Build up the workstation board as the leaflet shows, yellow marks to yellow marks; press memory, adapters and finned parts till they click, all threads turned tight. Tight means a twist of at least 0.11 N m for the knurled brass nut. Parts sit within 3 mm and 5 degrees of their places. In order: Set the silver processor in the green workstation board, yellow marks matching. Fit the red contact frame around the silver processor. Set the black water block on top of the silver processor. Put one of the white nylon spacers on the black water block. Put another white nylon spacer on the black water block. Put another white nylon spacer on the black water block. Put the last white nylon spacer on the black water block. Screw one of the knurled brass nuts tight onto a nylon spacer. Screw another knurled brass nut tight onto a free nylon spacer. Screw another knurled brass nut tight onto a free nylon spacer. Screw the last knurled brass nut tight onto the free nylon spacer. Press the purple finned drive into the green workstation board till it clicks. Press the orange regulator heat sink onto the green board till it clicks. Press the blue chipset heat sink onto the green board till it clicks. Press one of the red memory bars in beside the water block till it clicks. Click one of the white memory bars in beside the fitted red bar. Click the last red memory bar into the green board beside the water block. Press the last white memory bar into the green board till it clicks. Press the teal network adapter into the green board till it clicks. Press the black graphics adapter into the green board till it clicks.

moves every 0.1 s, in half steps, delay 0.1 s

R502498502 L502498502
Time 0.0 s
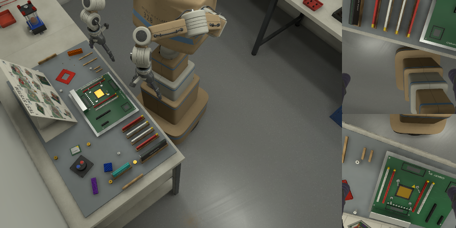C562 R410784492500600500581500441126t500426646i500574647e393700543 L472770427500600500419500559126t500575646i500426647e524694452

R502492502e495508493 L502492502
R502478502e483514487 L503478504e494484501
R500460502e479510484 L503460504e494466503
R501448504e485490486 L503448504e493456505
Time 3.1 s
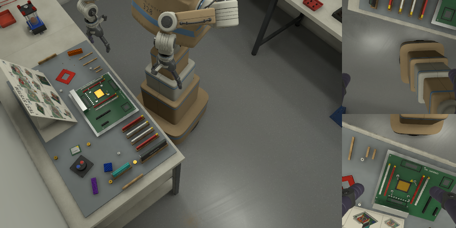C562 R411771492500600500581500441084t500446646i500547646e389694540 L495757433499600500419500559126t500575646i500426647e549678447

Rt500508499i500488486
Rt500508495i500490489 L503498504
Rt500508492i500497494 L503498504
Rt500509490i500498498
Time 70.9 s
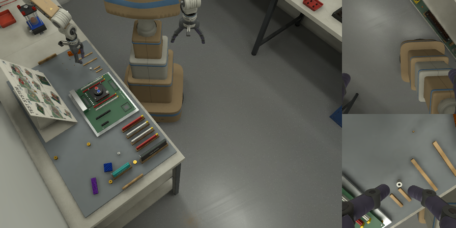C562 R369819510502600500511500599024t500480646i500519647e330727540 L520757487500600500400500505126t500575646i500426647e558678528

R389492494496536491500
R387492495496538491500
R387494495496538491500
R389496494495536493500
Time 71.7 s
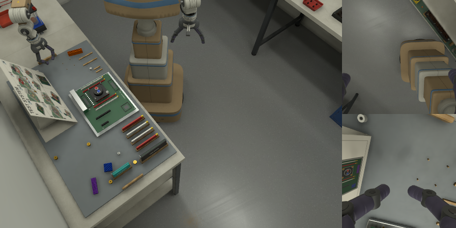C562 R323818507514598490560499580024t500480646i500519647e320730564 L520757487500600500400500505126t500575646i500426647e558678528

R406522495493532495500
R424534498495526497500
R449540499496518501500
R471534499496510501500e508512476
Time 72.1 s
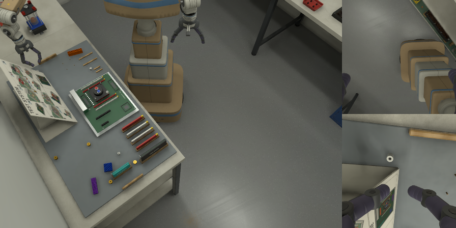C562 R303822506516597483577499564024t500480646i500519647e321732560 L520757487500600500400500505126t500575646i500426647e558678528

R490520500
R498508500498502502500
R503502504500502502500
hold
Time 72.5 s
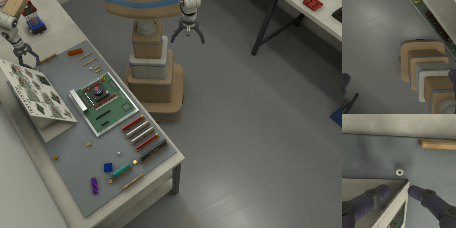C562 R299828506515597481580500561024t500480646i500519647e322734558 L520757487500600500400500505126t500575646i500426647e558678528

R502496502
hold
hold
hold
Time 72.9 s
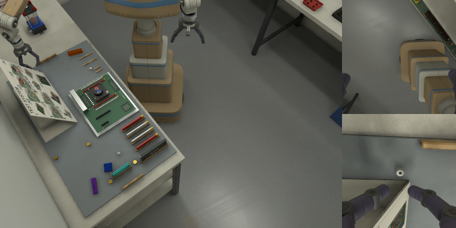C562 R299828506514597481580500560024t500480646i500519647e322734558 L520757487500600500400500505126t500575646i500426647e558678528

hold
hold
R505494503
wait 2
R502496502
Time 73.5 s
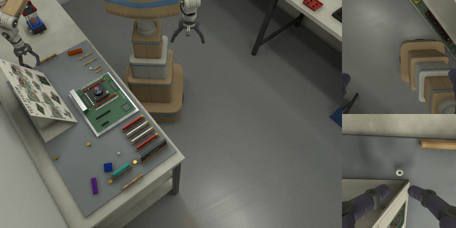C562 R299828506514597481580500560024t500480646i500519647e322734558 L520757487500600500400500505126t500575646i500426647e558678528

hold
R502500502
R505510503
R505522503
R505534503
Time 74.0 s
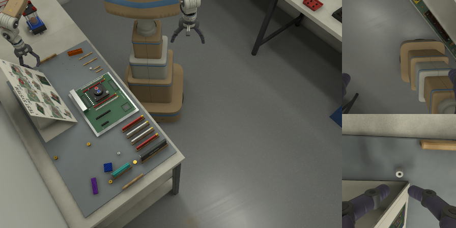C562 R299830506515597481580500560024t500480646i500519647e322735557 L520757487500600500400500505126t500575646i500426647e558678528

R502538502
R504536501
R502528502
R503518504
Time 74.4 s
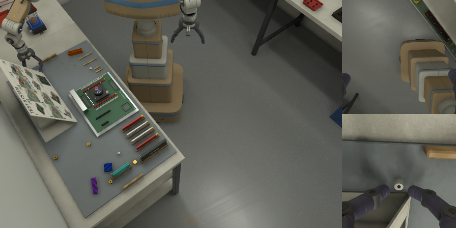C562 R300838506515597481580500560024t500480646i500519647e323739555 L520757487500600500400500505126t500575646i500426647e558678528

R503508504
hold
R502498502
hold
Ri500501500
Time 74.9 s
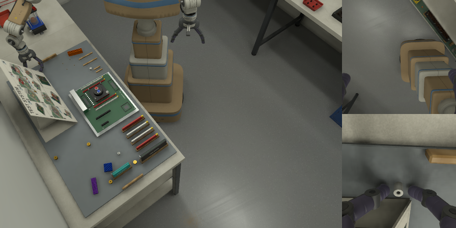C562 R300840506515597481580500560024t500480646i500520647e324741554 L520757487500600500400500505126t500575646i500426647e558678528

Rt500505500i500495500
hold
hold
Rt500505500i500494500
Rt500504500i500494499
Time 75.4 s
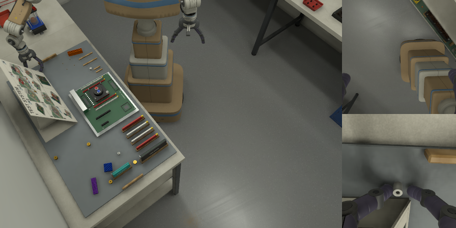C562 R300840506515597481580500560018t500484646i500518647e324741554 L520757487500600500400500505126t500575646i500426647e558678528

Ri500493499
Rt500502499i500494498
Rt500506498i500489496
Rt500510496i500483493
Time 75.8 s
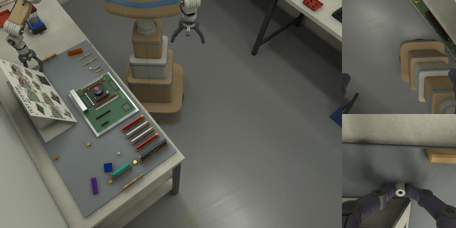C562 R300840506515597481580500560010t500488646i500515647e324741554 L520757487500600500400500505126t500575646i500426647e557678528

Rt500511495i500483493
R503492504
R503484504t500511495
R507470505500498500500t500509497i500487495
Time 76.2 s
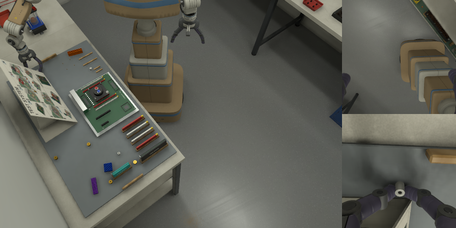C562 R299840506514597481580500560006t500490645i500512646e324741554 L520757487500600500400500505126t500575646i500426647e558678528

R513452506
R524436508500496500500
R541426511500494500500t500509496i500485494
R562430507500488498500t500510495i500484493
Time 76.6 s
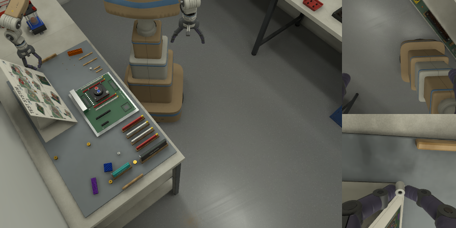C562 R303830507515597481579500562007t500490646i500513646e321735559 L520757487500600500400500505126t500575646i500426647e558678528

R579446499500484498500
R592464483500480500500
R602480467502478500500
R606492458502476498500
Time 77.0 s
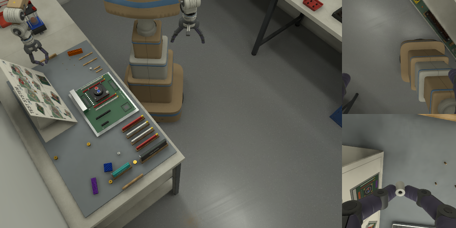C562 R319820505516597482571501571006t500490645i500512646e319731567 L520757487500600500400500505126t500575646i500426647e558678528

R606496456500476498500
R604496456500476498500e519498437
R606496456500476500500e528494432
R603496454500476500500e532496423
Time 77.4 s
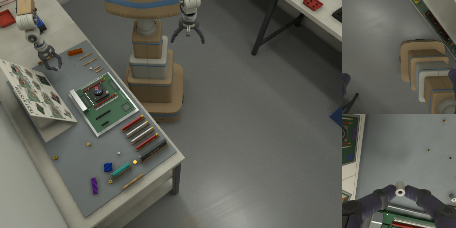C562 R341820495520597486557500582006t500490645i500512646e322731556 L520757487500600500400500505126t500575646i500426647e557678528

R603496452500476498500e541496423
R602498448500476498500e548504418
R598496445500476500500e558506416
R594496440500476500500e569504414
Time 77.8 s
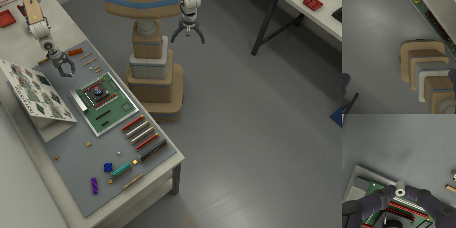C562 R362820484522597490542500591006t500490645i500512646e330730540 L520757487500600500400500505126t500575646i500426647e557678528

R589496434498476500500e579502420
R582500438498478498500e580504426
R568504449498484500500
R544506465498488500500
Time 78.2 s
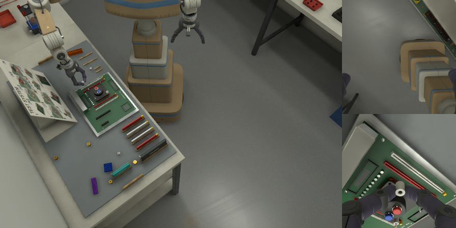C562 R380821470524597494526500596006t500490645i500512646e345731524 L520757487500600500400500505126t500575646i500426647e558678528

R525508483
R511504494
R502500500
hold
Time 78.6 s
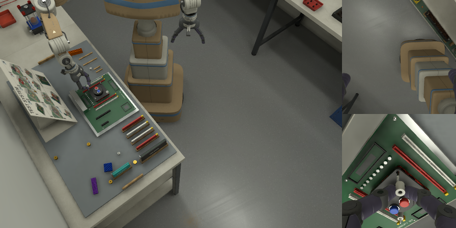C562 R385822466524597495522500597006t500490645i500512646e353732518 L520757487500600500400500505126t500575646i500426647e558678528

R501498504
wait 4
R499498504
hold
hold
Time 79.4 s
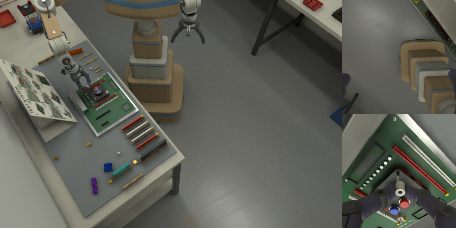C562 R385823466524597494523500597006t500490645i500512646e352732518 L520757487500600500400500505126t500575646i500426647e558678528

hold
R500498500
R500500498
R500502498500498502500
R500504500
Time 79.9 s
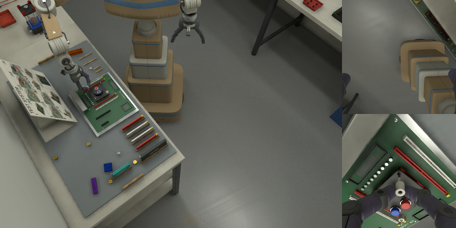C562 R384823466524597494522500597006t500490645i500512646e353732518 L520757487500600500400500505126t500575646i500426647e558678528

R500506502
R501508504
R501508504
R499508504
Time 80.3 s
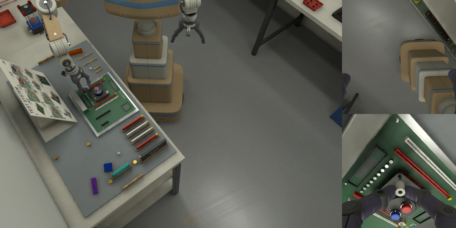C562 R384825466523597495522500598006t500490645i500513646e354733517 L520757487500600500400500505126t500575646i500426647e558678528

R498508502
R498508502
R501508504
R499508504
